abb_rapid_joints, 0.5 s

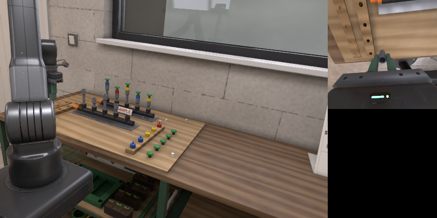R joints -51 34 88 0 57 51, 412 331 140, 0 0 -100, -1 -100 0, 22. Torso joints 478. Base. Camera -348 -562 508, 87 36 -34, 41 -91 10
MoveAbsJ [-50.9,34.4,88.3,0.1,57.1,51.4], vmax, fine, tool0;
g_MoveTo 21.7;
Set_torso [477.5];
Set_base [0.0,0.0,0.0];

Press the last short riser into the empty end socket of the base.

MoveAbsJ [-36.6,29.5,90.0,0.0,60.4,37.1], vmax, fine, tool0;
g_MoveTo 0.0;
